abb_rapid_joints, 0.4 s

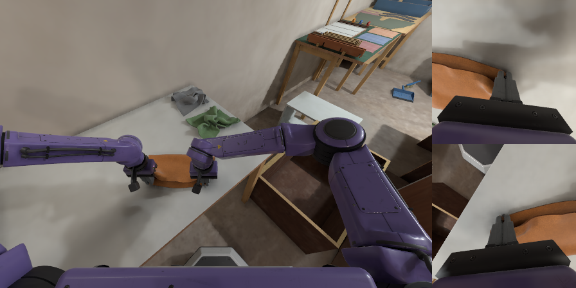R joints 93 11 72 98 66 85 -118, 408 43 826, 0 0 -100, 0 100 0, 5. L joints 133 49 23 122 -65 -59 69, 415 267 826, 0 0 -100, -1 100 0, 5. Torso joints 716. Base. Head 0 52. Camera 127 1 1426, 62 0 -78, 0 -100 0
T_ROB_R: MoveAbsJ [93.0,11.1,71.7,98.4,65.6,85.3,-118.1], vmax, fine, tool0;
T_ROB_R: g_MoveTo 5.1;
T_ROB_L: MoveAbsJ [132.6,48.9,22.9,121.7,-64.9,-58.6,69.4], vmax, fine, tool0;
T_ROB_L: g_MoveTo 4.8;
Set_torso [716.4];
Set_base [0.0,0.0,0.0];
Set_head [-0.1,51.6];

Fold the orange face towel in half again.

T_ROB_R: MoveAbsJ [99.5,11.7,75.5,96.5,71.3,91.7,-124.8], vmax, fine, tool0;
T_ROB_R: g_MoveTo 6.9;
T_ROB_L: MoveAbsJ [142.4,50.8,24.0,122.4,-53.5,-68.5,66.7], vmax, fine, tool0;
T_ROB_L: g_MoveTo 6.3;
Set_base [0.2,0.0,0.0];
Set_head [0.0,51.6];
